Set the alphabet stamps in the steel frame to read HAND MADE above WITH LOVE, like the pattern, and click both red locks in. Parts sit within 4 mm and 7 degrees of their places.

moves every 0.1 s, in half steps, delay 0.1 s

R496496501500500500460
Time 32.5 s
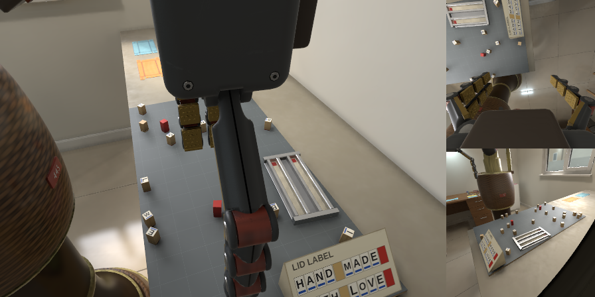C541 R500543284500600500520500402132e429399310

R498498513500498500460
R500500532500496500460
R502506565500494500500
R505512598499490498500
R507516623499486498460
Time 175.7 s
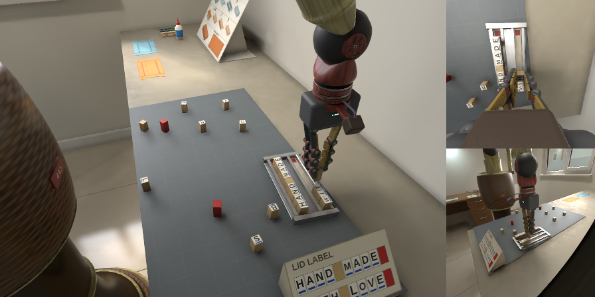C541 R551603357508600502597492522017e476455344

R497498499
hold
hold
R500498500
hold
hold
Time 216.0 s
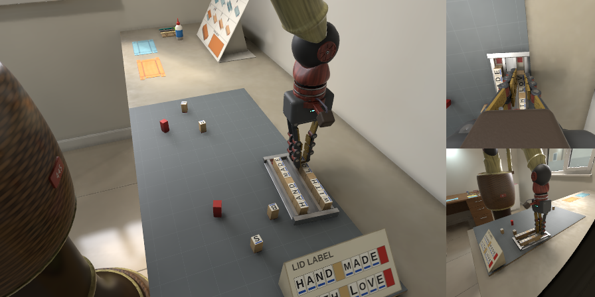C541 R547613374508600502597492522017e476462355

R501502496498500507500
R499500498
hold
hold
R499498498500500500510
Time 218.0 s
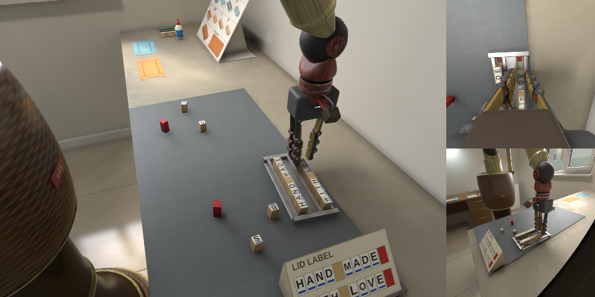C541 R548609375504600500597496522028e477462355

R426446562501508502500
R406468582499508503500
R394488590499508503500
R394494592501510502500
R396498591501510502500
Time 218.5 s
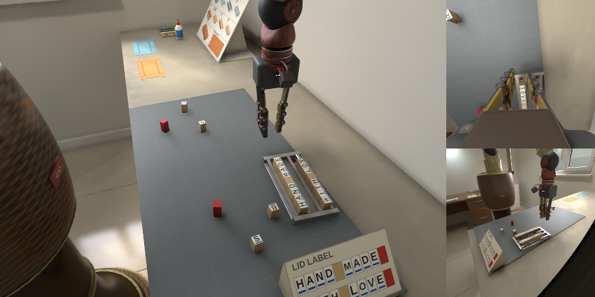C541 R527600393503600500599497516028e466448365

R396498589501510504500
R394496590501510504500
R394496590501512504500
R392498591501512502500
R394496592501510502500
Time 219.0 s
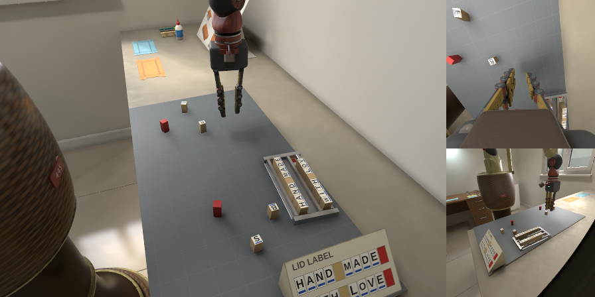C541 R501601417502600499600498506028e453444380

R394498590501510504500
R396498591503510503500
R399502588503510503500
R404508582501508502500
R422518568501506502500
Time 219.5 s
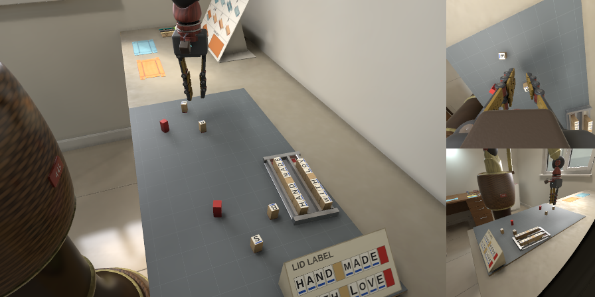C541 R475601440501600500600499497028e439443395

R441526550503504501500
R467526526
R486520509503502501500
R498510501
hold
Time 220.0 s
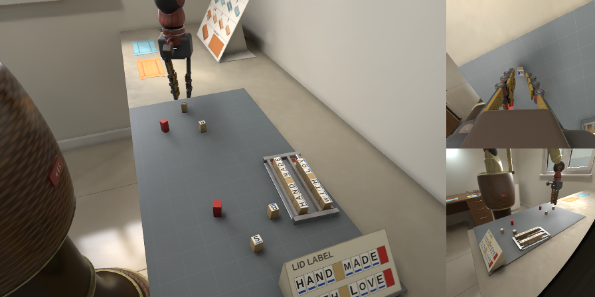C541 R465608449500600500600500494028e433448404

hold
hold
R497496497
R497500497
R499506496
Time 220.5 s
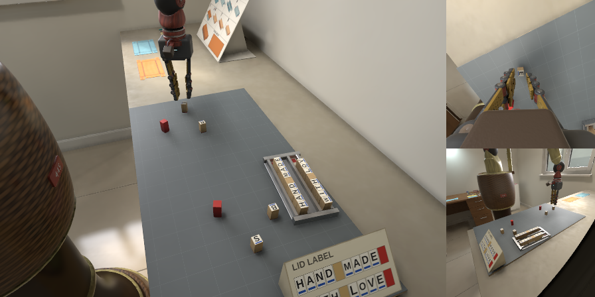C541 R465608449500600500600500494028e433448404

R499514496
R499520496
R497522497
R497518499500498500500
R500512500500498500486
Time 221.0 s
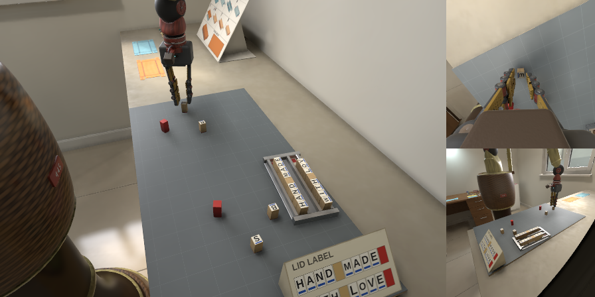C541 R465613449500600500600500494028e434452405

R499508498
R499504496
hold
hold
hold
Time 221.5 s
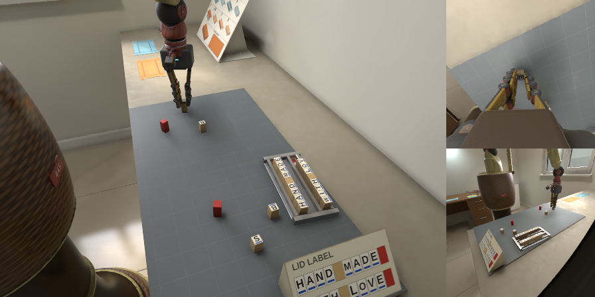C541 R465615449500600500600500495018e434454406

hold
hold
R497482499
R499464498500502500500
R501432497502506499500
R509414488500516500500
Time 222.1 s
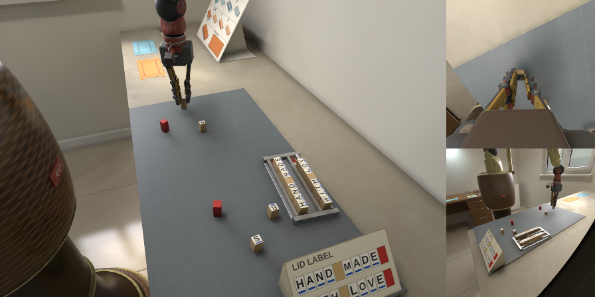C541 R465611449500600500600500494017e433452405

R535416467500538500500
R562438442498558501500
R581464429497572499500
R585480428497576499500
R582490431497576497500
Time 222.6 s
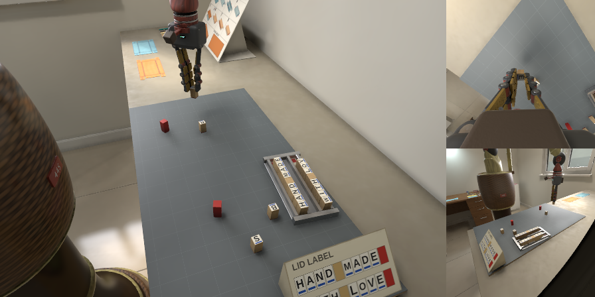C541 R480596437500600500585499447017e439439393

R576492433499576496500
R572494434497576497500
R571496435497576499500
R571496437497576499500
R572498439497576497500
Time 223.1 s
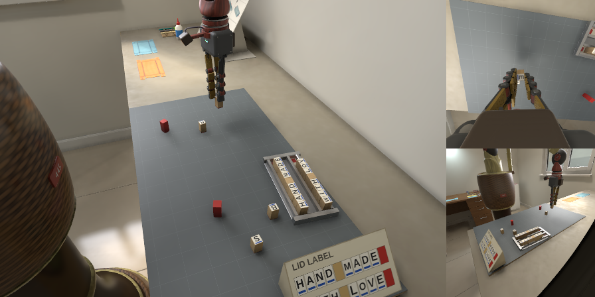C541 R497595422500600498541498409017e447440385

R570496440497576497500
R570496440497576499500
R567496438497576499500
R569496438497576499500
R571496437497576499500
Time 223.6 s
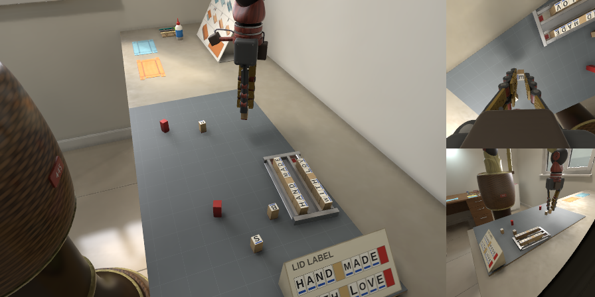C541 R516595407498600495475495403017e457444376

R572498434498576501500
R577498435498576501500
R578500432498574501500
R580506432497572499500
R578514432499570498500
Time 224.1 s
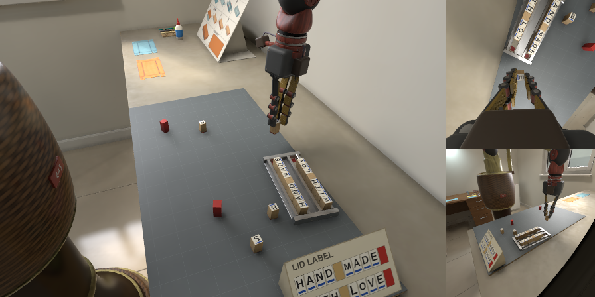C541 R535596391494600496421493439017e468450366

R563524444499558498500
R546530456500544500500
R526528476499528498500
R509520488499518498500
hold
